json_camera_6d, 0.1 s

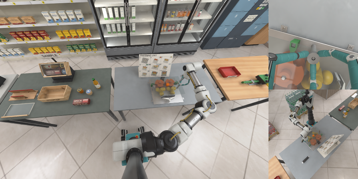R 549 -66 1059, 1 48 88, -16 86 -48, 23, tips 0 -18 198, 15 9 199, -16 9 199. Base. Camera 1011, -1 -48 -88
{"arm": {"position": [0.549, -0.066, 1.059], "rotation": [0.987, 0.137, -0.084, -0.160, 0.865, -0.476], "gripper": 0.023, "thumb": [0.000, -0.018, 0.198], "index": [0.015, 0.009, 0.199], "middle": [-0.016, 0.009, 0.199]}, "base": [0.000, 0.000, 0.000]}

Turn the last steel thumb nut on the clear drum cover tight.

{"arm": {"position": [0.549, -0.066, 1.058], "rotation": [0.858, 0.447, -0.253, -0.513, 0.752, -0.413], "gripper": 0.008, "thumb": [0.000, 0.000, 0.193], "index": [-0.007, -0.004, 0.190], "middle": [0.006, -0.003, 0.190]}, "base": [0.000, 0.000, 0.000]}
